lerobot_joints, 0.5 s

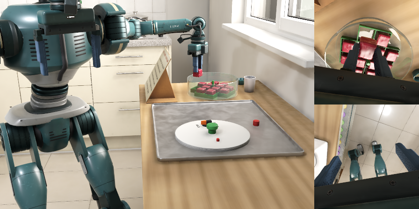R joints 119 25 -98 84 -64 98 -121, 471 -95 327, 0 0 -100, 0 -100 0, 110. L joints 99 143 -91 83 -98 93 -38, -45 702 116, 1 0 -100, -37 93 0, 29. Torso joints 372. Base. Camera 1234 -374 492, -79 52 -31, 56 83 -2
{"right_j1.pos": 119.3, "right_j2.pos": 24.6, "right_j3.pos": -97.7, "right_j4.pos": 84.0, "right_j5.pos": -64.1, "right_j6.pos": 97.6, "right_j7.pos": -120.7, "right_grip.pos": 100, "left_j1.pos": 99.3, "left_j2.pos": 142.5, "left_j3.pos": -91.4, "left_j4.pos": 83.1, "left_j5.pos": -97.7, "left_j6.pos": 93.1, "left_j7.pos": -38.0, "left_grip.pos": 26, "t1.pos": 372.3, "forward.pos": 0.0, "left.pos": 0.0, "turn_left.pos": 0.0}

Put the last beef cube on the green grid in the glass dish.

{"right_j1.pos": 119.3, "right_j2.pos": 24.7, "right_j3.pos": -97.6, "right_j4.pos": 84.0, "right_j5.pos": -64.1, "right_j6.pos": 97.6, "right_j7.pos": -120.7, "right_grip.pos": 100, "left_j1.pos": 105.7, "left_j2.pos": 143.0, "left_j3.pos": -101.7, "left_j4.pos": 81.2, "left_j5.pos": -101.9, "left_j6.pos": 85.8, "left_j7.pos": -38.6, "left_grip.pos": 26, "t1.pos": 372.1, "forward.pos": -0.1, "left.pos": -0.2, "turn_left.pos": 0.0}
